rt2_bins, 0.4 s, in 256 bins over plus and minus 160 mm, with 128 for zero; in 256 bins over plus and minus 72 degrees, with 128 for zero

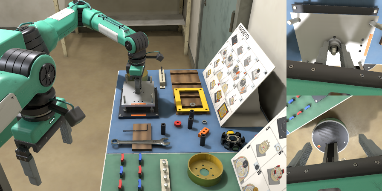R 404 -129 284, 0 0 -100, 0 -100 0, 110. L 374 489 68, 0 1 -100, 18 -98 -1, 26. Base. Camera 730 -471 731, -27 78 -57, 95 31 -2

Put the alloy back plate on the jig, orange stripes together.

0 128 128 128 128 128 128 0 128 128 109 128 128 128 255 128 128 128
